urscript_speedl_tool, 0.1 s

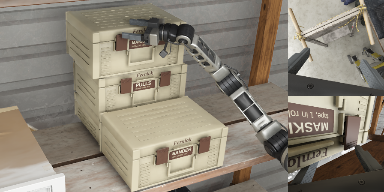R -28 543 1629, -96 3 29, -27 27 -93, 81. L 483 717 945, -28 96 -7, 19 13 97, 110. Camera 2155, 2 45 89, 100 -5 0

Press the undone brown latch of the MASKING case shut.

speedl(in_tool([-0.051, 0.050, -0.094, -0.02, 0.04, -0.09]), a=5) # right
rq_move(0) # right
speedl(in_tool([0.000, 0.000, 0.000, 0.00, 0.00, 0.00]), a=5) # left
rq_move(0) # left
